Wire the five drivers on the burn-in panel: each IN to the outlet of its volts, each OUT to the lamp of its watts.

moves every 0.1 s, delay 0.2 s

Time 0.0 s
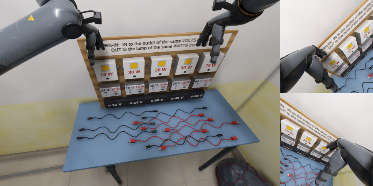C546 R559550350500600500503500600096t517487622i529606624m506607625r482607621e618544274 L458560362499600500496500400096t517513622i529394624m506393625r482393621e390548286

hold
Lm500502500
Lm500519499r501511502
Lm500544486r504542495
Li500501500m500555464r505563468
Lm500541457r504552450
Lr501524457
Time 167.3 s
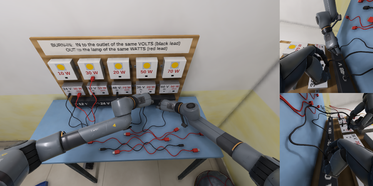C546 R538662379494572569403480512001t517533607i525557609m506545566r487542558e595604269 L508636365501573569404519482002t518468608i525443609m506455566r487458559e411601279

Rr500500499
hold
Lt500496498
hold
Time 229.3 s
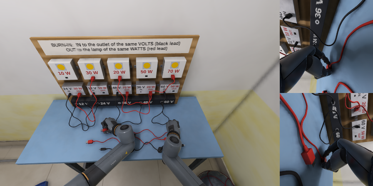C546 R556676344558576530477480595005t515530625i525560626m506544575r487540567e574623229 L448676343434575495529520406005t515469625i525440626m506456574r487460566e436623251

Rt505526489i498475487 Lt504476490i498524488m500500497
Rt504524490i498475488m500500497r500500497 Lt505475491i498525489m500500497r500500497
R502502499m500500497r500500497 L498502499t507476491i498524489m500500497r500500497
R502500499t507523492m500500497r500500497 L498500499t509476492m500500497
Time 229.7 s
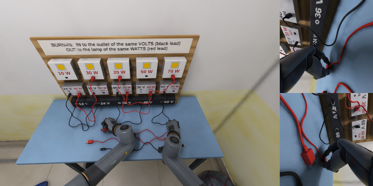C546 R556676344558576530477480595001t513534623i525559625m506544572r487540564e574623229 L448676342434575496529520406001t511466623i525441625m506456571r487460563e436623250

R501495500m500500497r500500497 L498495499m500500497r500500497
R501488500t508519494i498478491m500500497r500500497 L499488499
R500479500t508512497i499484494m500500497e504499498 L500480500t508483494i498518492m500500497r500499497
R500475499t508510498i499488496m500500497r500501497e504498498 L500476500t508490497i499512495m500500497
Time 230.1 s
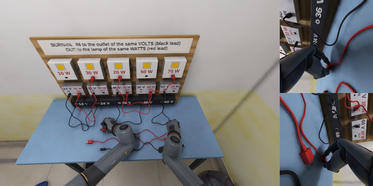C546 R556674343558576530477481595001t511534623i525559625m506544568r487541560e574623227 L448674342434575495529519406001t512466623i525441625m506456567r487459560e436623249

R499483500m500500497 L500483500m500500497r500499498
R500494500 Lt507488497i499512496m500499498r500499499
Rt504513496m500501498r500501499 L500499500t504487497r500499499
hold
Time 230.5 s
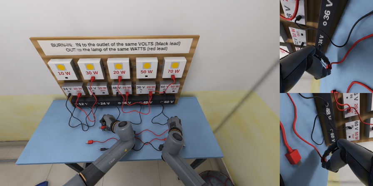C546 R556667343558576529477481595004t515531624i525559625m506544564r487541557e575623227 L447667342435575495529519406004t516469624i525441625m506456564r487458557e435623249

hold
R497484498500495500500 L500494499500507500500
R493468497500490500500 L499487498501514500500
R484460494500488500500 L496482496501517500500
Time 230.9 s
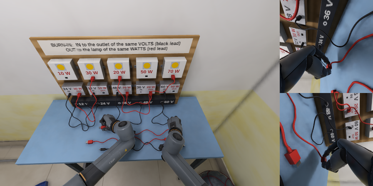C546 R556665343557576531474481595004t515531624i525559625m506545563r486542557e576622226 L448666342434575497525519405004t515468624i525441625m506455563r486458557e433623247

R474459491500488500500t503515496i499485494r500501500 L494479494500517500500t503485495i499515494
R464463491500489500500t503513497i499487495e504499502 L491477492500517500500t503482494i498517493
R457469492500488500500t503512497 L488476491500517500500t504480493i499520491
R453476492500488500500 L484477490500516500500t505478492i498522490
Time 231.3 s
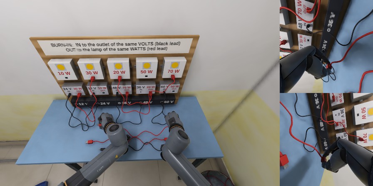C546 R545648340551576541458480589004t515531624i525559625m506545563r486543556e580621225 L445657340436575515501519402003t514468624i525441625m506455563r486458557e421621239

R451481493500488501500 L480478488500516500500t506476491i498524489e458477477
R450485494500488501500 L476479486501516500500t507475491i498524488e455470475
R449488496501488500500 L474480486501516500500
R448490498501488500500 L471481486500517500500
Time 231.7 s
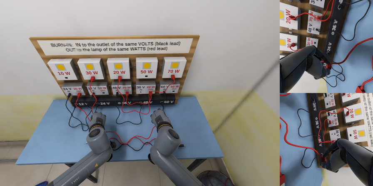C546 R524639337542576549443480579004t515531624i525559625m506545563r486543557e576623229 L437648336441575530476520405002t513467623i525441625m506455563r486458557e403611229

R448492500500488501500 L468481487500517500500
R448494502500488501500t503514496i499487495 L466479488500516499500
R448496504500488501500e483501527 L465477491500516499500
R448496506500488501500t504516495i499484494e491496540 L465475496500516500500
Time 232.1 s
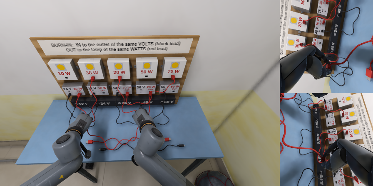C546 R501635337533575557429479568004t515531624i525559625m506545563r486543557e568624238 L424639330451575544454520414002t513467623i525442625m506455563r486458557e386590217

R448497509500488501500t504519494i498482492e496491551 L466472501500517500500
R450498513500488501500t504521493i498480491e495486553 L469469510501517500500
R450499515500488501500t505523492i498478490e493481555 L472466518501516500500
R452499519500488501500t507525491i498476489e488479551 L477464526500516500500
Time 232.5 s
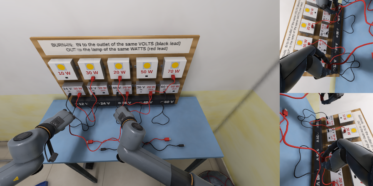C546 R478634341522575562419479554003t513532623i525558625m506545563r486543557e564621257 L410627331464576555433520428002t513467623i525442625m506455563r486458557e378566212

R453500523500487501500i498476488e480481540 L483464533500517500500
R455500528499487501500e475482531 L489466540501517500500
R460500531500488501500e474481527 L493469543501516500500
R472500528500490502500e482483521 L496477536501512500500
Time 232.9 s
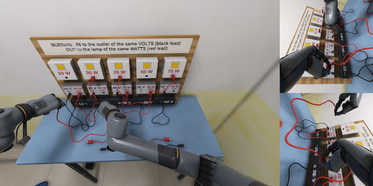C546 R457633350511575565410479539002t512532623i524558625m506545563r486543557e556612276 L403612345479575562418521447002t513467623i525442625m506455563r486458557e374550223

R484499522500492502500 L498486526500510500500
R490499519500493502500 L500491520500509500500t509475491
R491499518500493501500 L500491519501508500500t509482494i499518492
R494499517500493501500t507526491 L498493518501509500500t508488497i499511496m500500499r500499499
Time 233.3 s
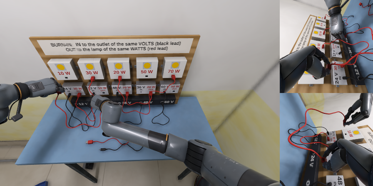C546 R447634360502575566406478527002t512532623i524558625m506545563r486543557e550606283 L402605358490575565410521462002t513467623i525442625m506455563r486458557e374544237

R497500516500493501500 L497496517501510500500i499512496
R499500516500493500500t507522493i498480491r500500499 L498498516500510500500
R499500509500495500500t507514496i499487495m500500499 L501500509500506500500t504486496i499514495
R500499503t508513497 L501499503500502500500t503487496i499513495m500500501
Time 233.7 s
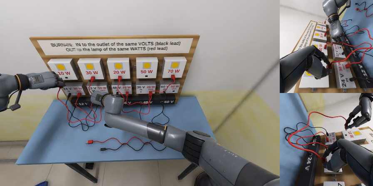C546 R445634367495575566404478517002t510533623i524558625m506545563r486543556e549600288 L402603365500575566405521475004t517468624i525440625m506455563r486457556e374546246

Rt507512497i499488496 Lr500500501
Rm500500501
Rr500500501
hold
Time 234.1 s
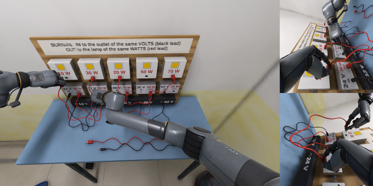C546 R445633368493575566404478515003t513532624i525559625m506545562r486543556e549600290 L402603366501575566405521477004t516468624i525441625m506455563r486457556e374548248

hold
L501499500t502487496
hold
hold
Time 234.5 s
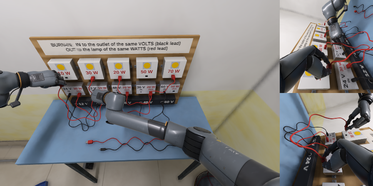C546 R445634368493575566404478515003t513532623i525559625m506545563r486543557e549600289 L402603366501575566405521477004t516468624i525441625m506455564r486457557e374547247

hold
hold
hold
hold
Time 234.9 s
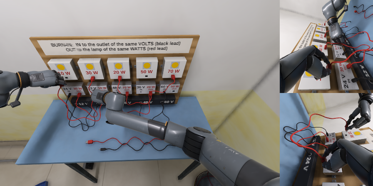C546 R445633368493575566404478515003t513532623i525559625m506545563r486543557e549600289 L402603366501575566405521477004t515468623i525441625m506455564r486457557e374547247

hold
hold
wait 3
R500500504500502503500 L499500511500500499500
R500499509499504505500 L499501520500500497500
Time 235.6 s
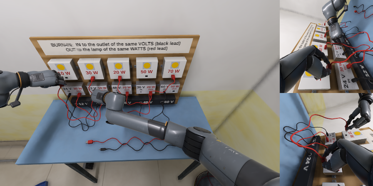C546 R445633368493575566404478515003t513532623i525559625m506545563r486543557e549600289 L402603366501575566405521477004t515468623i525441625m506455564r486457557e374547247

R500500511498505505500 L500502516
R500500511498505505500 Lt503488497
R500500506
R501499500500501501500 L501498498
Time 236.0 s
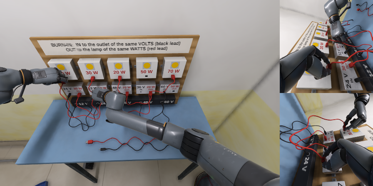C546 R445634372492576565406472521003t513532623i525559625m506545563r486543557e546601287 L402604372503575566406524477004t515468623i525441625m506455564r486457557e375553252

hold
hold
hold
hold
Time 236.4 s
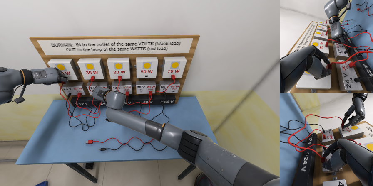C546 R445633373492576565407470523003t513532623i525559625m506545563r486543557e545601288 L402603372503575566406524477004t515468624i525441625m506455564r486457557e374553252

hold
hold
hold
hold
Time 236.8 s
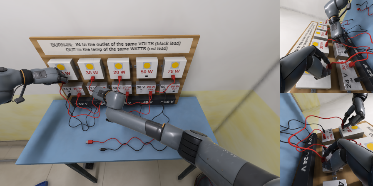C546 R445633373492576565407470523003t513532623i525559625m506545563r486543557e546601287 L402603372503575566406524477004t515469624i525441625m506455564r486457557e375553252

hold
hold
hold
hold
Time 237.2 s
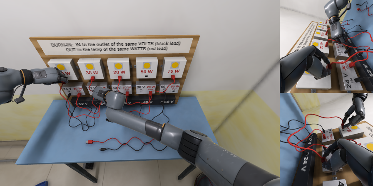C546 R445633373492576565407470523003t513532623i525559625m506545563r486543557e545601287 L402603372503575566406524477004t515469624i525441625m506455564r486457557e375553252

hold
hold
hold
hold
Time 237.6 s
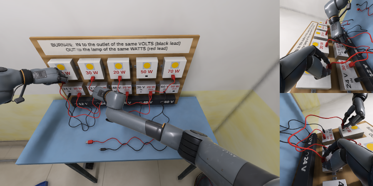C546 R445633373492576565407470523003t513532623i525559625m506545563r486543557e545601287 L402603372503575566406524477004t515469624i525441625m506455564r486457557e375553252

hold
R500499501 L500499502499500500500
R500499503500499500500 L501499504499499501500t502487497
R500499504502499501500 L500500504502499501500
R500501504504500501500 L500501503504500500500
R500501503505500500500 L500501503505500500500
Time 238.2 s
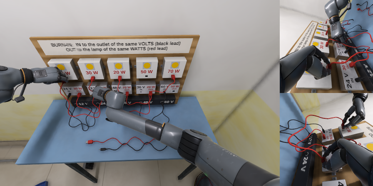C546 R445633374491575565407470522003t513532623i525559625m506545563r486543557e545601288 L402603373502575566406523476004t514468624i525441625m506455564r486457557e375553253

R499501503505500500500 L501500504505500500500t503486496i499513495
L501501504t504484495i499515494
Rt505516495i499484494 Lt504481494i499518493
Rt504519494i498482492 Lt504479493i498520491
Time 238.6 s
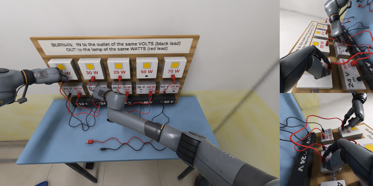C546 R444633375491571570407468520004t514532624i525559625m506545563r486543557e544603286 L402603374502571571406525478004t514468624i525441625m506455564r486457557e375556253

Rt504521493i498480491 Lt504477492i498522490
Rt505523492i498478490 Lt505474491i498524489
Rt506526491i498476489
Rt507527490i498475488
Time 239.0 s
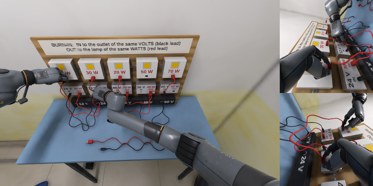C546 R444633375491571570407468520003t513532623i524558625m506545563r486543557e544603286 L402603374502571571406525478003t513468624i524442624m506455564r486457557e375556253

Lt507474491
hold
hold
hold
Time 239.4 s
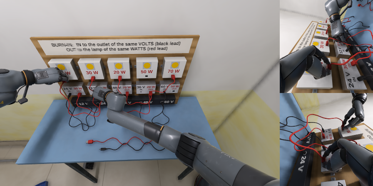C546 R445633375491571570407468520003t512533623i524558625m506545563r486543557e544603286 L402603374502570571406525478003t513468624i524443625m506455564r486457557e375556253

R500501504501500500500t508530488i498472486 L501500504501500500500t507470488i498526486
R500501505502500500500t508533486i498470483 L502501505502500501500t508468486i498528484
R501501506504500500500i497469483 L502501507504500501500t508467486i498529484
R500502508505500500500e497501498 L501502509505500500500
R500502509506500500500e496500498 L501503510506500500500
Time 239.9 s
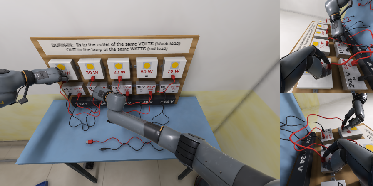C546 R445633376491569572407468520002t512532623i524557625m506545563r486543557e543603285 L402603375501569572405524478003t513468624i524443624m506455564r486457557e375557253

R501503510506500500500e495501497 L500503511506500500500
R501504511504499500500e494500498 L500503512505500500500
R500504513502499500500e495498500 L500503514
R501504514501500500500e496497503 L500503516502500501500
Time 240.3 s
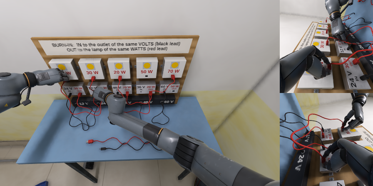C546 R444633378491563577408466517002t511532624i524556624m506545563r486543557e541604285 L402604377502563577406527480003t513468624i524443624m506455564r486457557e375562253

R501504515e498495505 L500503516
R501504515e498495505 L500503516
R501504514e499495504
Re499497503 L499504513500500500500
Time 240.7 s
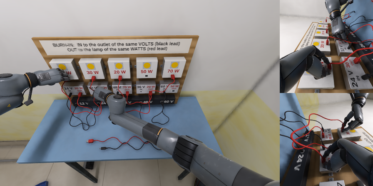C545 R444633380491562578408466516003t512531624i524556624m506545563r486543557e541603287 L402604379501561579405526481003t513469624i524443624m506455564r486457557e375563255

hold
hold
hold
hold
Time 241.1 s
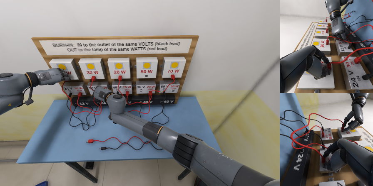C545 R444633380491562578408466516003t511532624i524556624m506545563r486543557e541603287 L402604379501562579405526481003t513468624i524443624m506455564r486457557e375563255

R501502508t508531488i498474486m500500501r500499501e502499502 L499502508t504482495i499515494
R500501504500500500500t507516494i499489494m500499505r500498504e505499503 L499501503t499500500i500501500
R500501502t506498499i501506499m500497508r500500506e506498504 L500501502t500501500i500499500
R500500500t505492500i501513500m500500507r500498508e505498504 L500500501t500501500i500499500
R500499497t504491501i501512501m500500506r500499507e505499502 L501499498t501501500i500498500
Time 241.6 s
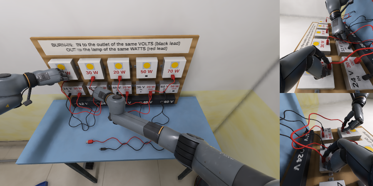C546 R444633377491562578408465517003t513531623i525559624m506544568r487542560e543602286 L402603376501562579405526481006t512471624i524442625m506455564r486457557e375562251

R499498493t503492501i501510501m500501504e505501500 L500498492500500500500t501502500i500497500
R499496488t500497500i500503500m500500503e507502499 L499496487t502507499i501491500m500501504r500502504
R500493483i500499500 L499493483t503506499m500500506r500503506
R501489477t499501500 L500489477t503504499i501494500m500500506r500502507
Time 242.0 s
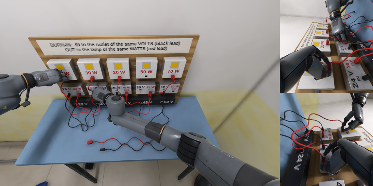C546 R444633374491562578408466517018t518522624i526571625m506544574r487541567e545602286 L402603373501562579405526481011t514474624i525438625m506455564r486457557e374560247

R502487473 L501487472t502500500i500497500m500500506r500501505
R507486467 L498488467m500501505r500500504e497490469
R513489462 L493489463m500501504e500496462
R516490460 L489490460e501498460
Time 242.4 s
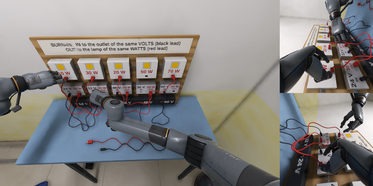C546 R445628363490562578408465516017t517523624i526569625m506544575r487541567e553605284 L401598362501562579405526481017t516477623i525431625m506456572r487460565e373554236

R515491462 L489490461m500500501e502500463
R509494477 L492494476
R503498493 L496498492
hold
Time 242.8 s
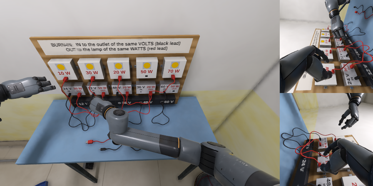C546 R451624349490562578408465516017t517523624i526569625m506544575r487541567e562609281 L397594348501561579405526481016t517477623i526431625m506456575r487459566e374554222

hold
hold
hold
R501498497 L501498497
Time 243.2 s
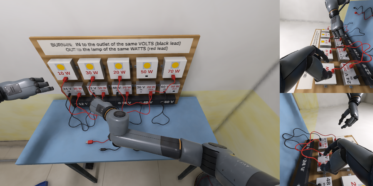C546 R451624348491562578408466517017t517523624i526569625m506544575r487541567e563609279 L397594347501562579405526481017t517477623i526431625m506456575r487459566e374554221

L502499498
R500500499 L501500499
R500500500
hold
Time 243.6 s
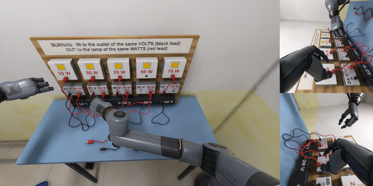C546 R451624348491562578408466517017t517523624i526569625m506544575r487541567e563609280 L397594347501562579405526481016t517477623i526431625m506456575r487459566e374554221

hold
hold
hold
hold
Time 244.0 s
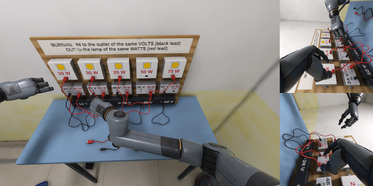C546 R451624348491562578408466516017t517523624i526569625m506544575r487541567e563609280 L397594347501562579405526481016t517477623i526431625m506456575r487459566e374554221

Lt500502501i500497501
Lt500511502i501487503
Lt500523501i502477502
Lt501528499i503471498
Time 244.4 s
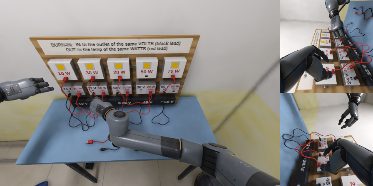C546 R451624348491562578408466517017t517523624i526569625m506544575r487541567e563609280 L397594347501562579405526481022t516480624i526426626m506456575r487459566e374554220

Lt500526496i502477496
hold
Lt500507498
hold
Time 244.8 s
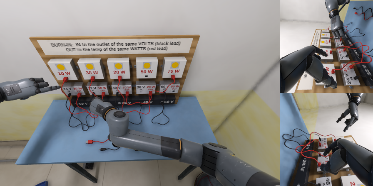C546 R451624348491562578408466517017t517523624i526569625m506544575r487541567e563609280 L397594347501562579405526481068t517510622i529396624m506456575r487459566e374554221

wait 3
Ri500501500
Rt500495501i501507502
Rt500483502i502520503
Rt500471500i503529500
Rt500470497i502527496
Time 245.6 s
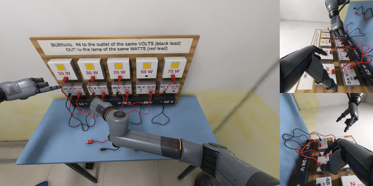C546 R451624348491562578408466517021t517521624i526574626m506544575r487541567e563609280 L397594347501562579405526481070t517513622i529395624m506456575r487459566e374554221

hold
Rt500490497i501508498
hold
hold
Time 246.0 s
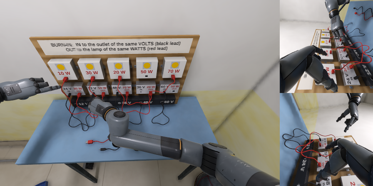C546 R451624348491562578408466517068t517490623i529604624m506544575r487541567e563609280 L397594347501562579405526481070t517513622i529395624m506456575r487459566e374554221

hold
hold
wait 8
R504497486499506500500t500512502i499495501 L503501494499493500500t500489502i499510502
R510495471499513500500t500517500i499489501e496512483 L506502488499486499500t500484500i498516500
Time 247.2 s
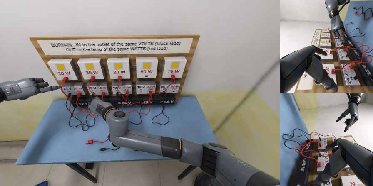C546 R451624348491562578408466517071t516487622i529606624m506544575r487541567e563609280 L397594347501562579405526481070t517513622i529395624m506456575r487459566e374554221

R521496463499516500500t501517496i499487501 L513504485499484499500t500484497i499515498
R531500462498516500500t501513490i499487496 L519507488499484500500t500488492i499511493
R540506468498516499500t500513486i499488490 L524511495499483500500t500488485i499510486
R544509476498516499500t500511489i499487485 L527515501499483500500t500489488i499511487
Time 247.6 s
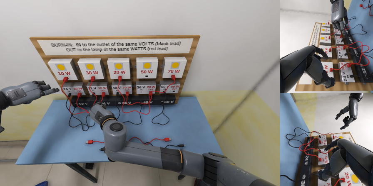C546 R460623335506564576413466536044t517507619i528590624m506544575r487541567e564615271 L402596342484563576412527460042t517494620i527414622m506456575r487459566e376554213

R546512482498517499500t500511494i500489488e519509473 L529517505498484499500t500490492i499510491
R547513484498517499500t500509498i499490494e520506475 L529518506498484499500t500490497i499510497
R547514487498516499500t500505499i499491498e521504475 L530520506499483500500t500494499i499505499
R548514489498516499500i500495500e520503475 L530521505499483500500i499505500
